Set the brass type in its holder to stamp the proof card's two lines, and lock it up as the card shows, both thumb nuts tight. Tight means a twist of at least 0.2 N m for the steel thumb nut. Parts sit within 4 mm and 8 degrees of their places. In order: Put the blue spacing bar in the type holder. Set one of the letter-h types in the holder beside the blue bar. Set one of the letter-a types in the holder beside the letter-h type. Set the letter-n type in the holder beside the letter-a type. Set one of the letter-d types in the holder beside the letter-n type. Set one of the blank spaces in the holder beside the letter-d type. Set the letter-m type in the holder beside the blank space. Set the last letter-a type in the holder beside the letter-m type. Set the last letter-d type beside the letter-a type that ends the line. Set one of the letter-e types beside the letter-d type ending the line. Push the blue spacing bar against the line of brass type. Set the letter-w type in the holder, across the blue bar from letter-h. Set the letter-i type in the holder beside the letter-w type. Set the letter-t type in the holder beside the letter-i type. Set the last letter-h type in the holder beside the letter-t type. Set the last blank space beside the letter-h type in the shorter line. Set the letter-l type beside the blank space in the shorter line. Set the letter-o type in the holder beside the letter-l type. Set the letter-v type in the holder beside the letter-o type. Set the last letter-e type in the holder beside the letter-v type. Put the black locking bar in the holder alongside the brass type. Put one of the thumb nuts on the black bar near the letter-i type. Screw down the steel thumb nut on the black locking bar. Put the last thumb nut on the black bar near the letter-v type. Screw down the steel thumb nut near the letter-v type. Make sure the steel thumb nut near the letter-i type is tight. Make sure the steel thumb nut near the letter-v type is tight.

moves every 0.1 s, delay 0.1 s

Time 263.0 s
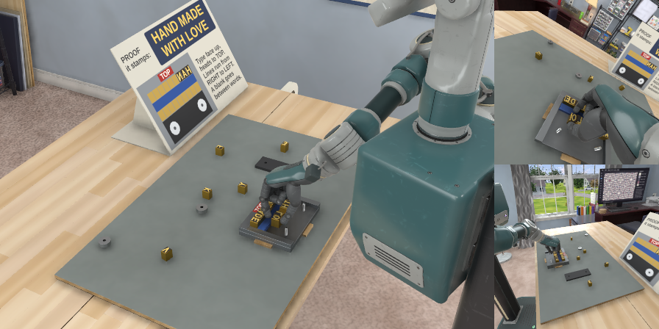C535 R514708500485598486413494548011t515528624i515565626m507543571r490540564l479539556e601641552

R496485497500504500500t500496500i500503500m500500502r500500501
R488486494500512500500
R477490489500521500500r500500501l500500501
R466494484499529499500m500500501
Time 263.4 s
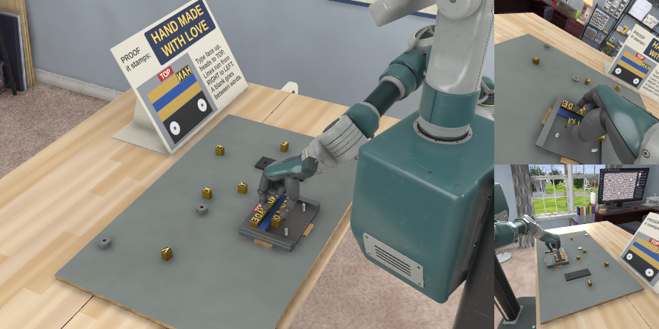C535 R513703500484598486416494555014t515526624i515568626m506543573r490540565l479539558e597639552

R460497482499534499500e414515481
R458498480500536499500e412508472
R459499480500536500500e417495464
R460499480500536500500e424483458
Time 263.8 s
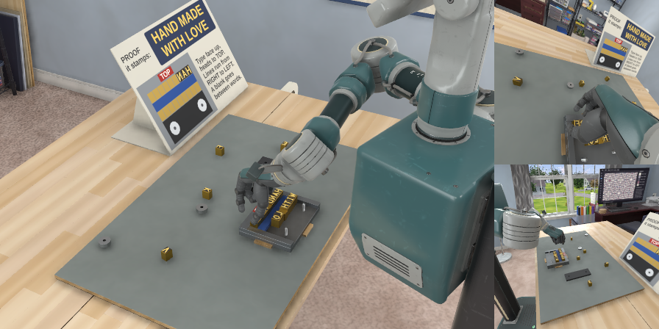C535 R497701494481598492448497585016t515525624i515569626m506543574r490540566l478539559e564644545

R460499481500536500500e434481455
R459499481500535500500e445496453
R458499481500535501500e455509453
R459500481499535501500
